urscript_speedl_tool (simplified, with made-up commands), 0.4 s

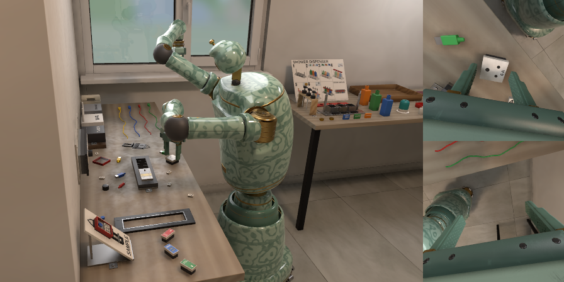R -160 494 2078, 0 100 0, -29 0 96, 110. L -134 752 1551, 0 100 0, 76 0 -65, 59. Base. Camera 789, 2 40 92, 100 -5 0

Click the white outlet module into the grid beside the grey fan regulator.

right: speedl(in_tool([0.000, 0.000, 0.000, 0.00, 0.00, 0.00]), a=5)
right: rq_move(0)
left: speedl(in_tool([0.000, 0.001, 0.013, 0.00, 0.00, 0.00]), a=5)
left: rq_move(119)
set_base([0.000, 0.000, 0.000])
